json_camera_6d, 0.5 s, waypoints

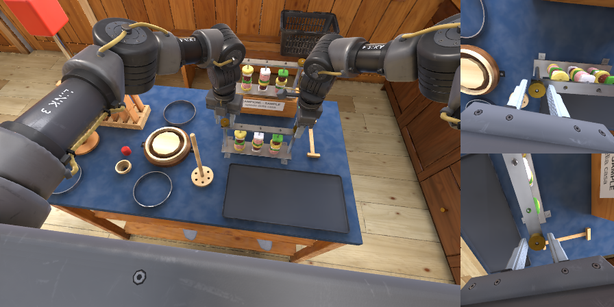R 236 -85 754, 0 53 85, 16 -84 52, 40. L -19 -113 772, 0 53 85, 96 23 -14, 40. Base. Head 7 58. Camera 755, 0 -53 -85
{"right": {"position": [0.236, -0.085, 0.754], "rotation": [-0.987, -0.132, 0.087, 0.158, -0.838, 0.523], "gripper": 0.040}, "left": {"position": [-0.019, -0.113, 0.772], "rotation": [0.274, -0.817, 0.508, 0.962, 0.234, -0.142], "gripper": 0.040}, "base": [0.000, 0.000, 0.000], "head": [0.122, 1.012]}

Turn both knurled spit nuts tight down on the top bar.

{"right": {"position": [0.235, -0.085, 0.754], "rotation": [-0.936, 0.301, -0.183, -0.352, -0.794, 0.496], "gripper": 0.040}, "left": {"position": [-0.018, -0.114, 0.772], "rotation": [-0.238, -0.824, 0.513, 0.971, -0.200, 0.130], "gripper": 0.040}, "base": [0.000, 0.000, 0.000], "head": [0.121, 1.012]}
